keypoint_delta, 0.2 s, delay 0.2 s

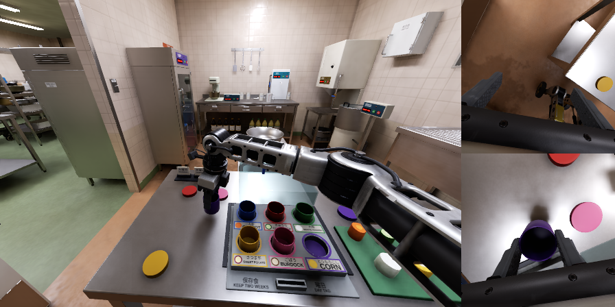R -63 359 384, -13 99 5, 31 0 95, 52. L -445 212 147, -5 99 13, 95 1 33, 110. Base. Camera 431, 0 45 89, 100 0 0

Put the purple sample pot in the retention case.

R560450474502500504499500496 L500500500
